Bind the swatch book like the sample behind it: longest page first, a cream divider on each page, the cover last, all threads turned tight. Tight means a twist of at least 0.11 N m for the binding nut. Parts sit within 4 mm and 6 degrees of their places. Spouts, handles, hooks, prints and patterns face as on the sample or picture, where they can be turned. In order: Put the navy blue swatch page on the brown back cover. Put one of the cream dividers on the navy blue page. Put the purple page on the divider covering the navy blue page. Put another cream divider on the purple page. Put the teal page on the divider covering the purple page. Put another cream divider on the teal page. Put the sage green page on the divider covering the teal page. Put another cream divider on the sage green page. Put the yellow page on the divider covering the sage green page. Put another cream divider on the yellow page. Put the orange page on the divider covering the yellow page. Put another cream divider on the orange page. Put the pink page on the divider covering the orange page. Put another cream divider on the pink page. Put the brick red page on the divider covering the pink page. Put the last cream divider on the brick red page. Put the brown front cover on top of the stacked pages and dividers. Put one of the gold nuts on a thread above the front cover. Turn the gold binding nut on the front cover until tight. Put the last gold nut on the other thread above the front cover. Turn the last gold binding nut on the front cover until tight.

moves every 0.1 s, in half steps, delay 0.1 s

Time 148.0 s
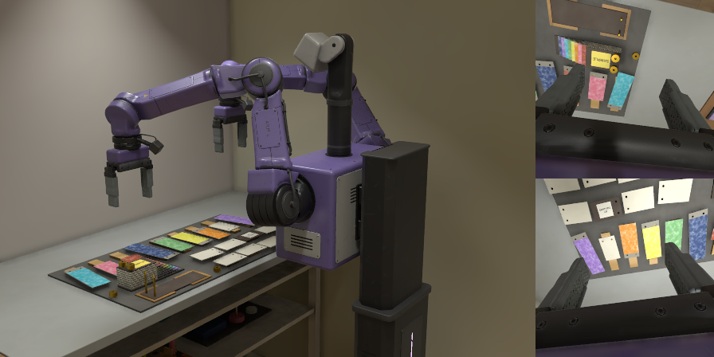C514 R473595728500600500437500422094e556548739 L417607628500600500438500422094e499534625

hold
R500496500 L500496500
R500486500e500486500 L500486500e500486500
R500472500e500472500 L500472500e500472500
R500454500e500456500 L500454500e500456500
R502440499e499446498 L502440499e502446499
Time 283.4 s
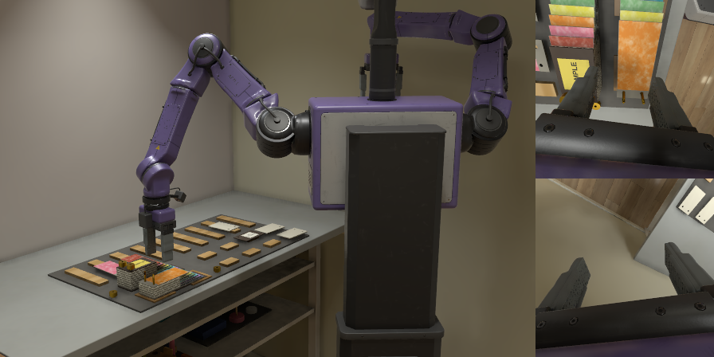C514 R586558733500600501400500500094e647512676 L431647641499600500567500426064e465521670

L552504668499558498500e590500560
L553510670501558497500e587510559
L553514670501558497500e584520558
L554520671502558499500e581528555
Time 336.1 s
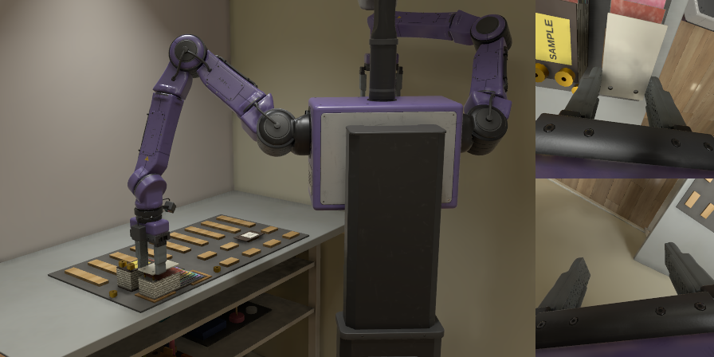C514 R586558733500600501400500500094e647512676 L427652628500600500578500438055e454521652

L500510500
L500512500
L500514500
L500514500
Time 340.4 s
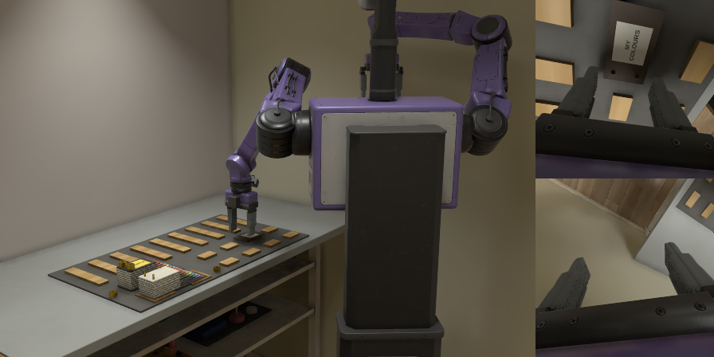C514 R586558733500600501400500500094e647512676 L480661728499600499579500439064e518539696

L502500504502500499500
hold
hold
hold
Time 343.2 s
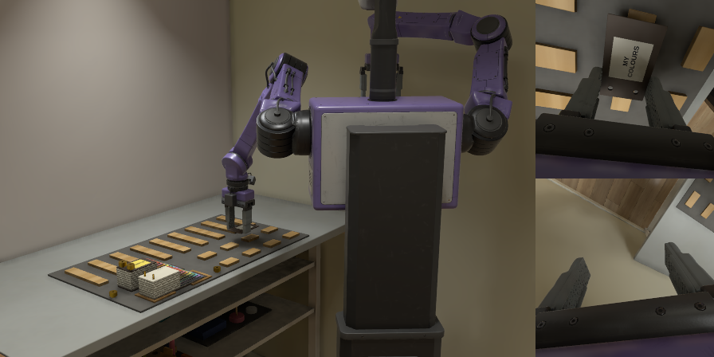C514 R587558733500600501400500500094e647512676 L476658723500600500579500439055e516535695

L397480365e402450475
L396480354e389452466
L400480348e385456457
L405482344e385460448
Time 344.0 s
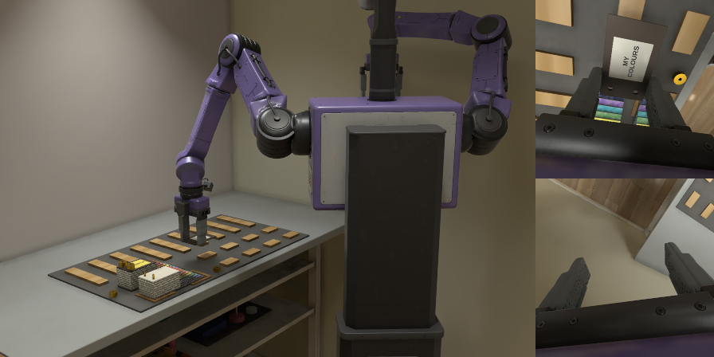C514 R586558733500600501400500500094e647512676 L446652679500600500579500439055e483521682

L433480328e411482414
L437480327e420486414
L443482330e431492418
L449486339498502501500e438500423
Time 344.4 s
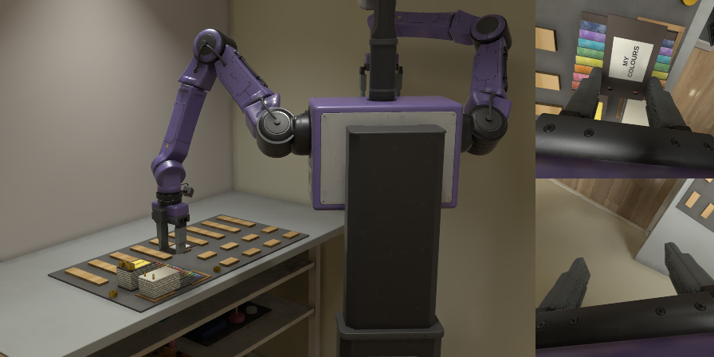C514 R586558733500600501400500500094e647512676 L435649653500600501579500439055e468517668

L457494361e447508434
L466502390e453514447
L477512427e462518461
L487520458e469518472
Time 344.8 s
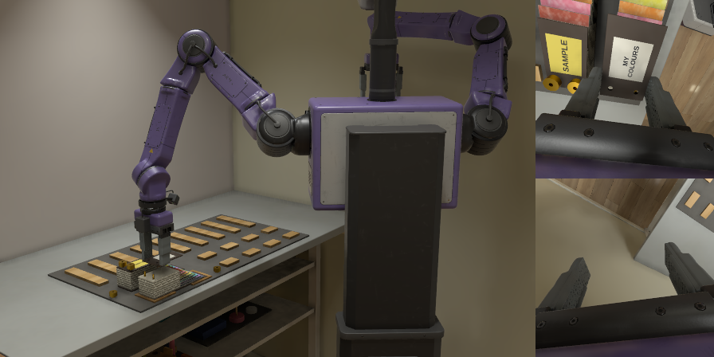C514 R586558733500600501400500500094e647512676 L429648631500600500578500438055e459518657

L492520482
L497518493
hold
hold
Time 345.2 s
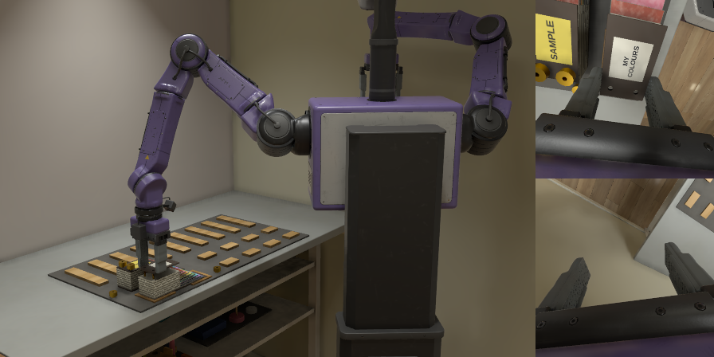C514 R586558733500600501400500500094e647512676 L427651628500600500578500438055e454521653

hold
hold
L500502500
L500504500
L500508500
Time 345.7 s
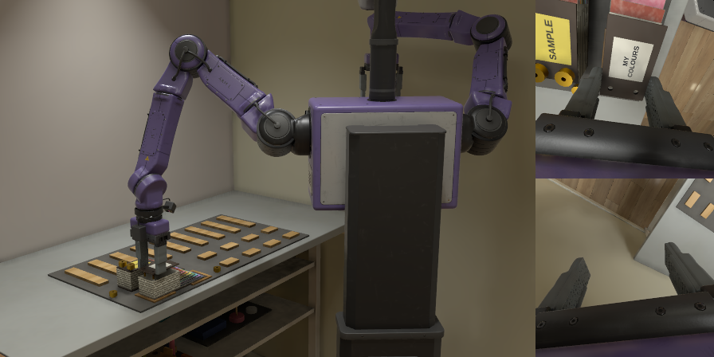C514 R586558733500600501400500500094e647512676 L427652628500600500578500438055e454521653

L500510500
L500510500
L500510500
L500510500
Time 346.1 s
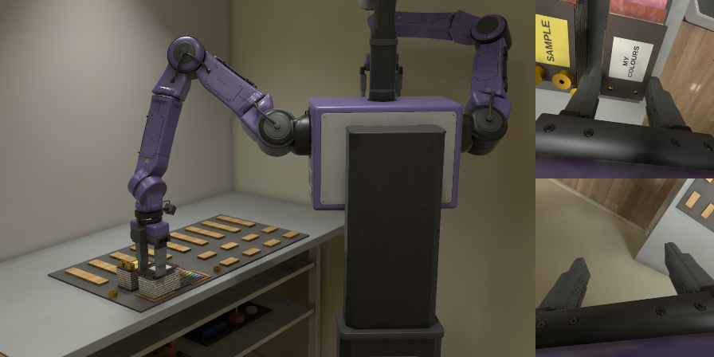C514 R586558733500600501400500500094e647512676 L427653628500600500578500438055e453522652

L500510500
L500510500
L500510500
L500508500
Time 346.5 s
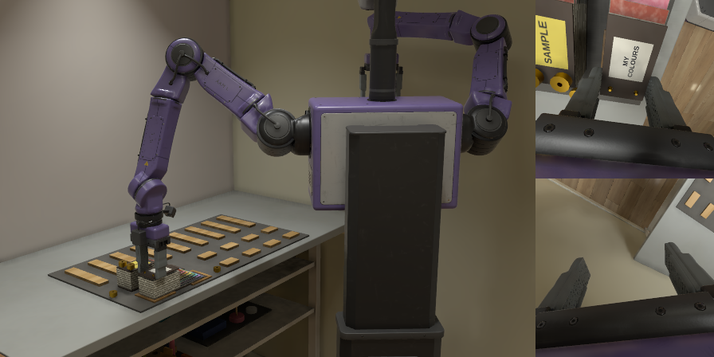C514 R586558733500600501400500500094e647512676 L427655628500600500578500438055e452523651

hold
L500502500
hold
hold
L500500500500500500510
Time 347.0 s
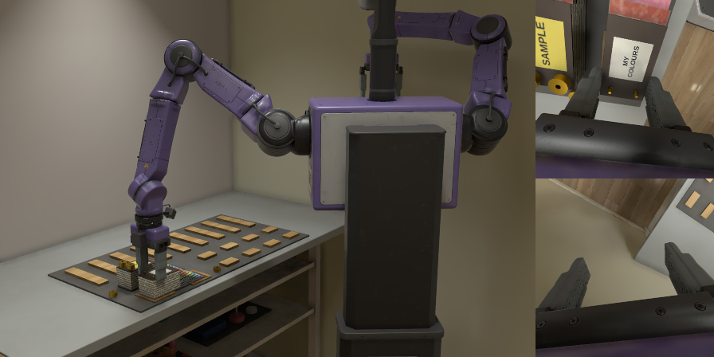C514 R586558733500600501400500500094e647512676 L427656628500600500578500438055e451524651

L500500500500500500509
hold
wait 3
L502488499
L500476500
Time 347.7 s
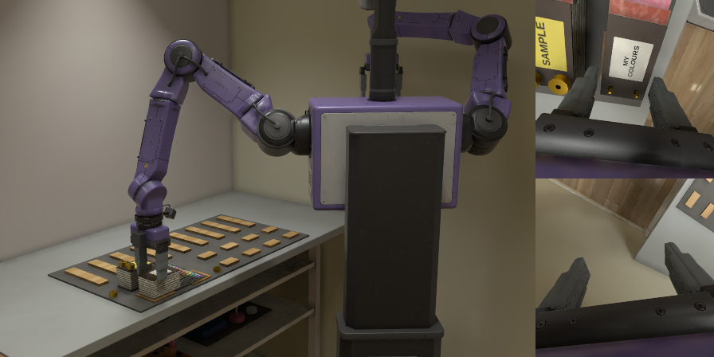C514 R586558733500600501400500500094e647512676 L427656628500600500578500438064e451524651

L498458501500496500500
L494448501500490500500
L481454498500474500500
L468470497500458500466
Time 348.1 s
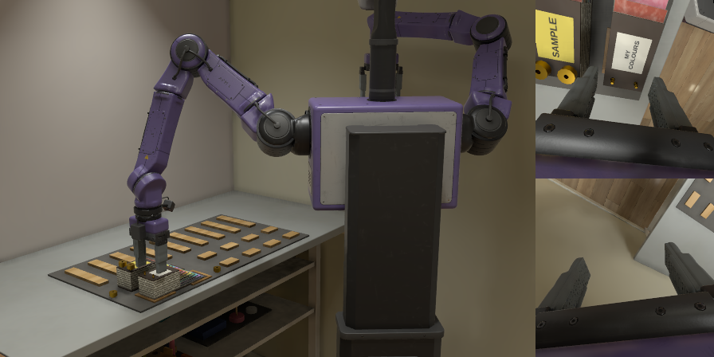C514 R586558733500600501400500500094e647512676 L427650628500600500580500440064e454521653

L449486495500436500500
L435496493500418500500
L423500492500404500500
L421500493500398500500
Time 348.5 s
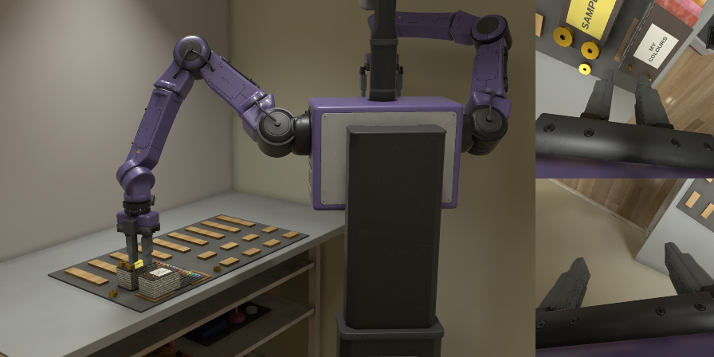C514 R586558733500600501400500500094e647512676 L420647627500600500593500464030e455522658

L423500492500398500500
L429502494501406502500
L442514494501422502500
L456532496501442502500
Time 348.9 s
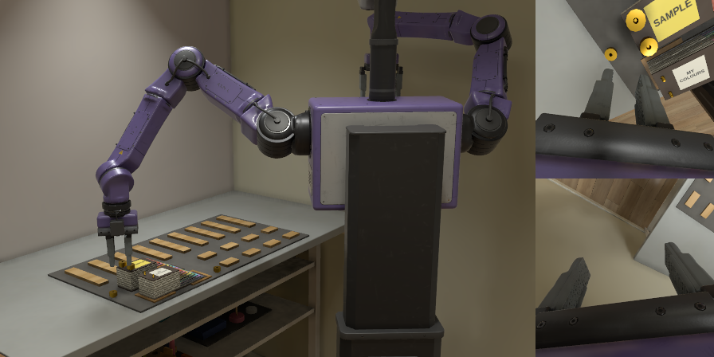C514 R586558733500600501400500500094e647512676 L407647626500600500597500523030e452529661

L472556497500464500500
L486572498
L496570500500492500500
L500554500
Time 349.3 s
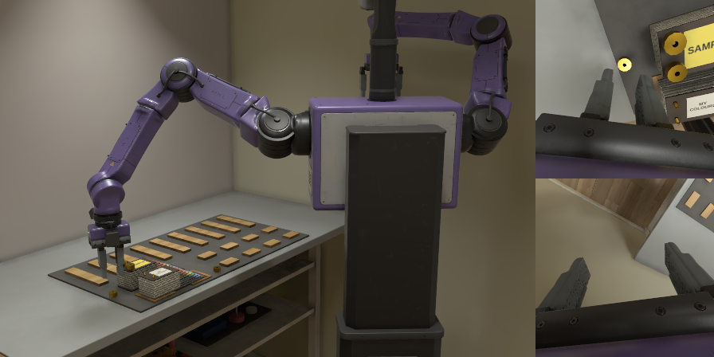C514 R586558733500600501400500500094e647512676 L402656625501600500591500542030e447536659

L500532500
hold
hold
hold
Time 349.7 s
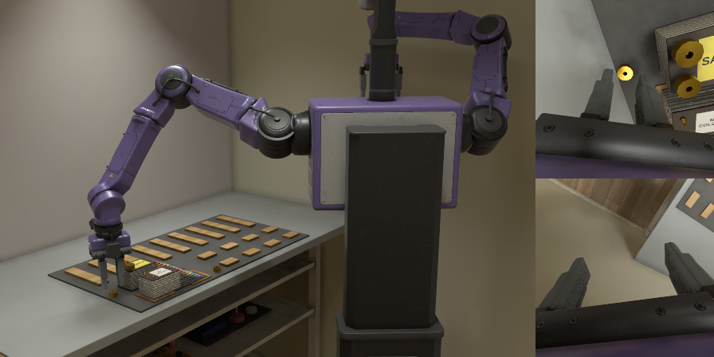C514 R586558733500600501400500500094e647512676 L402661626500600500590500543030e444540657

hold
L499506503
L498512505
L498522505
L499526503
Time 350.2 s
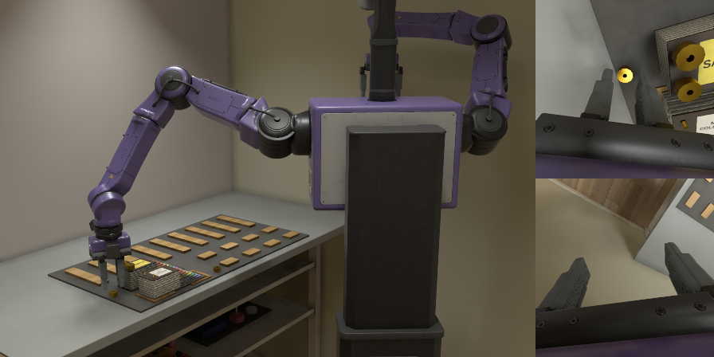C514 R586558733500600501400500500094e647512676 L402662626500600500590500543030e444541657

L500524500
L500518500
L500510500
hold
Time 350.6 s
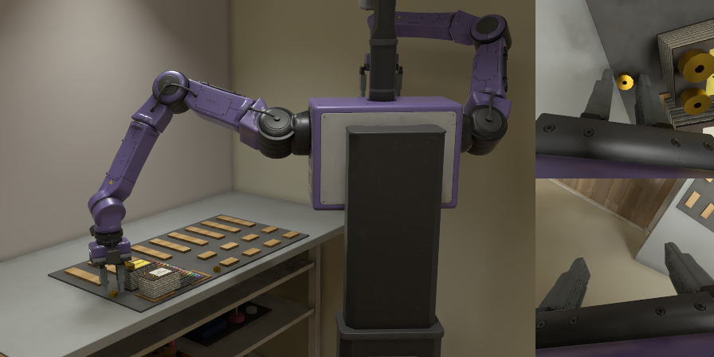C514 R586558733500600501400500500094e647512676 L402666626500600500590500543030e442543655

hold
L500500500500500500480
hold
hold
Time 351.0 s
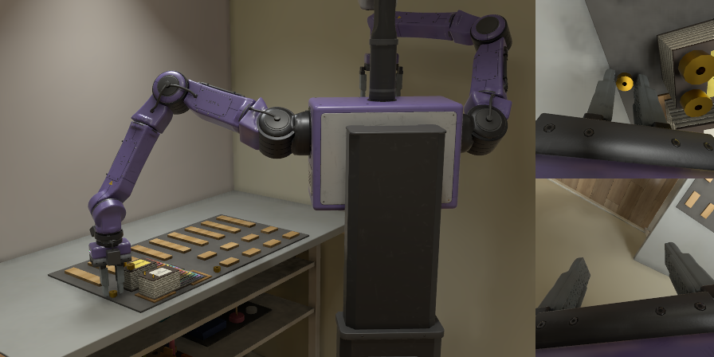C514 R586558733500600501400500500094e647512676 L402666626500600500590500543020e442543655

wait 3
L500490500
L500478500
L500454500
L503430501500498500500e528460527
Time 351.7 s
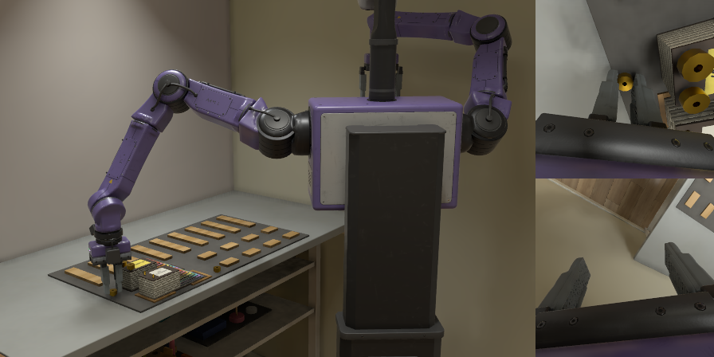C514 R586558733500600501400500500094e647512676 L402665626500600500590500543020e443543656

L507412501500492500500e538450533
L513404500500482500500e544446537
L522414501500464500500
L532432503500448500500
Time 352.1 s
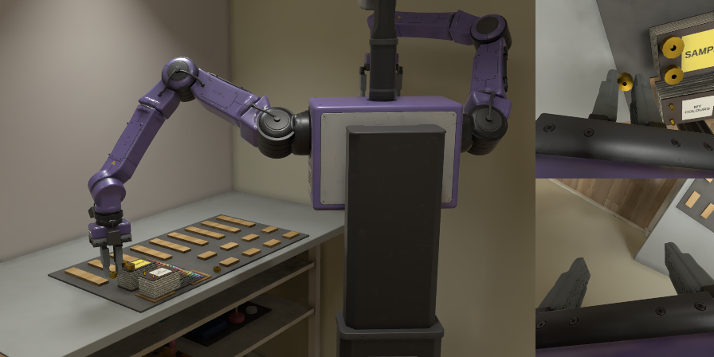C514 R586558733500600501400500500094e647512676 L403652626500600500588500548020e448536660

L542458505500428500500
L551480505502416499500
L555492505500406500500
L558498506500404500500
